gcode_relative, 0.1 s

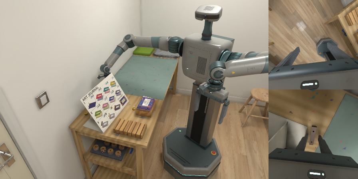R 448 -609 28, -16 19 -97, -78 -62 0, 46. L 473 310 349, 0 0 -100, 0 -100 0, 128. Base. Camera 1237 648 1013, -53 -65 -55, -76 65 -4

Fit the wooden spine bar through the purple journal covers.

T1 G91 G1 X0.0 Y0.4 Z-0.4
